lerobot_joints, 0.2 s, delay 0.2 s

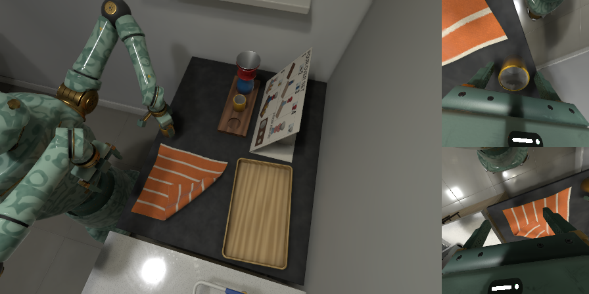R joints 144 4 -93 108 155 -95 128, 345 53 205, 0 0 -100, 0 100 0, 110. L joints 5 122 -3 140 121 -67 126, 361 340 52, -1 -1 -100, -87 50 1, 85. Torso joints 181. Base. Camera 791 -39 925, -18 39 -90, 92 38 -2
{"right_j1.pos": 144.3, "right_j2.pos": 3.8, "right_j3.pos": -92.7, "right_j4.pos": 107.6, "right_j5.pos": 155.3, "right_j6.pos": -95.1, "right_j7.pos": 128.1, "right_grip.pos": 100, "left_j1.pos": 5.4, "left_j2.pos": 121.8, "left_j3.pos": -2.6, "left_j4.pos": 139.6, "left_j5.pos": 120.9, "left_j6.pos": -67.2, "left_j7.pos": 126.2, "left_grip.pos": 78, "t1.pos": 180.5, "forward.pos": 0.0, "left.pos": 0.0, "turn_left.pos": 0.0}

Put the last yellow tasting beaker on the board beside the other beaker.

{"right_j1.pos": 144.3, "right_j2.pos": 3.8, "right_j3.pos": -92.7, "right_j4.pos": 107.6, "right_j5.pos": 155.3, "right_j6.pos": -95.1, "right_j7.pos": 128.1, "right_grip.pos": 100, "left_j1.pos": 5.1, "left_j2.pos": 121.9, "left_j3.pos": -2.4, "left_j4.pos": 139.4, "left_j5.pos": 120.9, "left_j6.pos": -67.1, "left_j7.pos": 126.3, "left_grip.pos": 47, "t1.pos": 180.5, "forward.pos": 0.0, "left.pos": 0.0, "turn_left.pos": 0.0}
